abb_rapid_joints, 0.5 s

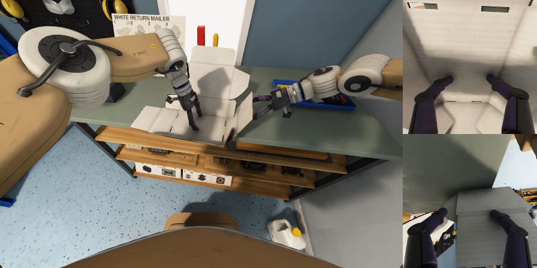R joints 108 48 -119 92 -22 33 -7, 491 -169 82, 18 77 -61, -95 29 10, 84, tips 0 -52 147, 0 48 147. L joints 105 -11 -125 40 -55 47 -33, 500 11 19, -5 -31 -95, 99 -15 -1, 64, tips 0 40 146, 0 -40 147. Torso joints 421. Base. Head 0 52. Camera 102 -3 434, 62 0 -79, 0 -100 0
T_ROB_R: MoveAbsJ [107.8,48.2,-118.6,92.2,-21.6,32.6,-7.5], vmax, fine, tool0;
T_ROB_R: g_MoveTo 83.7;
T_ROB_R: Set_thumb [0.0,-52.5,147.2];
T_ROB_R: Set_index [0.0,47.8,147.2];
T_ROB_L: MoveAbsJ [104.6,-11.4,-124.6,40.3,-55.2,47.4,-33.1], vmax, fine, tool0;
T_ROB_L: g_MoveTo 63.8;
T_ROB_L: Set_thumb [0.0,40.4,146.5];
T_ROB_L: Set_index [0.0,-40.0,146.8];
Set_torso [421.1];
Set_base [0.0,0.0,0.0];
Set_head [0.0,51.6];

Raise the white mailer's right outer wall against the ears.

T_ROB_R: MoveAbsJ [107.9,48.1,-118.6,92.7,-21.8,31.9,-7.1], vmax, fine, tool0;
T_ROB_R: g_MoveTo 126.1;
T_ROB_R: Set_thumb [0.0,-101.1,126.5];
T_ROB_R: Set_index [0.0,104.9,126.5];
T_ROB_L: MoveAbsJ [103.2,-11.1,-124.0,41.0,-54.8,45.0,-33.0], vmax, fine, tool0;
T_ROB_L: g_MoveTo 68.0;
T_ROB_L: Set_thumb [0.0,40.3,145.5];
T_ROB_L: Set_index [0.0,-43.5,149.2];
Set_torso [420.2];
Set_base [0.0,0.1,0.0];
